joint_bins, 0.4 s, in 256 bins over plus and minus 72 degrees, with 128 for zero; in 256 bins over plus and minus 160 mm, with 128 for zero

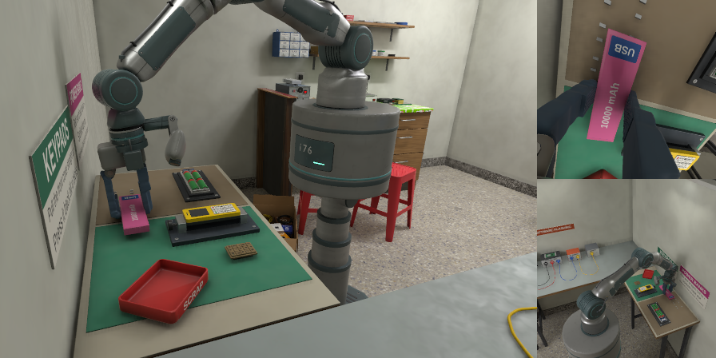R joints 5 65 69 3 52 -75, 692 -51 26, -10 5 -99, -92 37 11, 45. Torso joints 263. Base. Camera 1015 619 351, -69 -64 -34, -69 72 3

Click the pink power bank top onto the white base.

132 107 160 127 114 126 101 128 128 128 128
